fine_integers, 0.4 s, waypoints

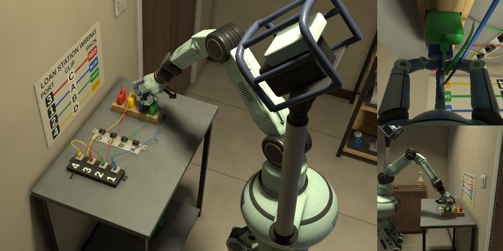R 601 -240 97, 53 3 -85, 38 89 27, 10, tips 0 -14 132, 11 8 132, -10 6 131. Base. Camera -50 1118 1435, 22 -68 -70, -93 -36 5
60055,-23952,9665,6085,25203,2111,997,0,-1384,13248,1124,775,13202,-977,599,13051,0,0,0

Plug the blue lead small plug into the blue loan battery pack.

60054,-23954,9453,6091,25205,2115,0,0,-684,12848,288,112,12585,-422,227,12667,-36,-6,0
